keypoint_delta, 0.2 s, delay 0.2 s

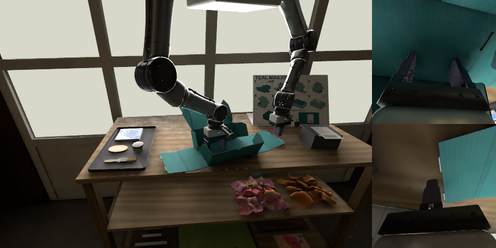R 458 449 827, 2 100 1, -94 2 -35, 0. L 126 464 719, 3 100 -7, -94 0 -35, 70. Base. Camera 480, -1 43 90, 100 2 0

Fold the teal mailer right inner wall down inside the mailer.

R498517499493502498485499495 L499508501496499495505500498 B500500500
